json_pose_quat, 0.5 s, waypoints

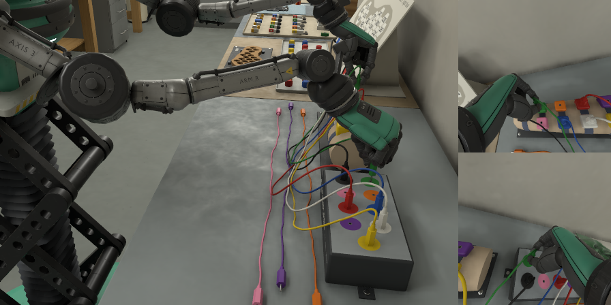R 721 -97 105, 12 24 -96, 95 -31 5, 0, tips 15 37 123, 16 57 125, 7 45 62, -10 43 56, -22 42 51. L 718 207 148, 5 -27 -96, -95 -31 4, 0, tips 15 -36 124, 16 -57 126, 6 -45 63, -10 -43 56, -22 -41 51. Base. Camera 555 -814 508, -12 86 -49, 99 14 1
{"right": {"position": [0.721, -0.097, 0.105], "rotation": [0.059, -0.800, -0.585, -0.121], "gripper": 0.000, "thumb": [0.015, 0.037, 0.123], "index": [0.016, 0.057, 0.125], "middle": [0.007, 0.045, 0.062], "ring": [-0.010, 0.043, 0.056], "little": [-0.022, 0.042, 0.051]}, "left": {"position": [0.718, 0.207, 0.148], "rotation": [0.097, 0.803, -0.579, 0.099], "gripper": 0.000, "thumb": [0.015, -0.036, 0.124], "index": [0.016, -0.057, 0.126], "middle": [0.006, -0.045, 0.063], "ring": [-0.010, -0.043, 0.056], "little": [-0.022, -0.041, 0.051]}, "base": [0.000, 0.000, 0.000]}

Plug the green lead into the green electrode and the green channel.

{"right": {"position": [0.720, -0.097, 0.095], "thumb": [0.021, 0.064, 0.111], "index": [0.021, 0.029, 0.111], "little": [-0.021, 0.041, 0.051]}, "left": {"position": [0.718, 0.206, 0.139], "rotation": [0.095, 0.803, -0.579, 0.101], "thumb": [0.020, -0.065, 0.111], "index": [0.022, -0.027, 0.111], "ring": [-0.010, -0.042, 0.056]}}
